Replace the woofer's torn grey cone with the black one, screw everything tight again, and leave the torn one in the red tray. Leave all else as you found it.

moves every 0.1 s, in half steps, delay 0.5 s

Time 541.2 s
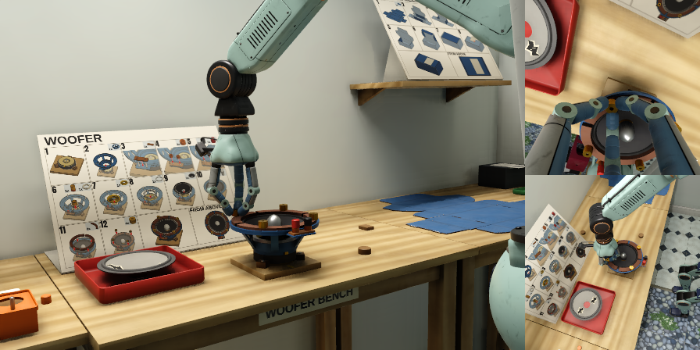C507 R484550510500600500596500529011t500485646i511506646m488507646e544436470

hold
Rt500507497i493496496m505494497
Rt500502499i498499499m502498499
Rt500499500i501501500m499501500
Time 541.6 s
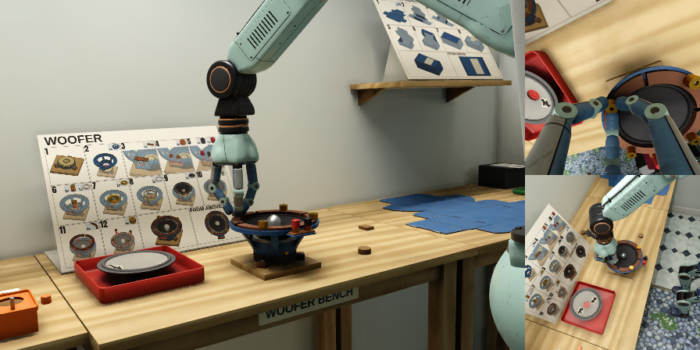C507 R484550509500600500593500464011t500486646i511506646m488507646e544436470

Rt500497500i503502500m497502500
R500502500t500496500i503502500m497502500
hold
Rt500499500i502501500m498501500
Ri502501500
R500500500500494500500t500499500
R500500500500458500500t500499500
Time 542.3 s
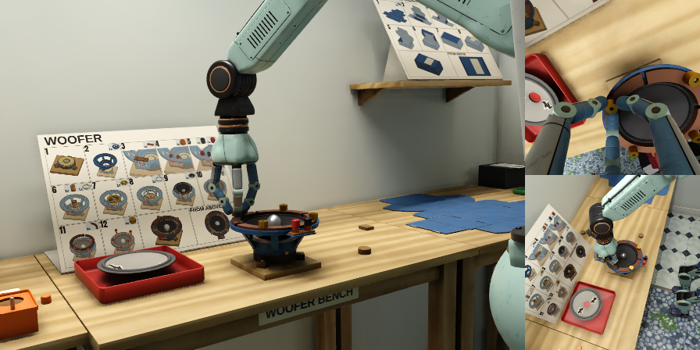C507 R484550509500600500593500463015t500484646i513507646m487508646e544436470

R500498500500418500500m499500500
R500498500500400500500
R500500500500396500500
R500500500500396500500
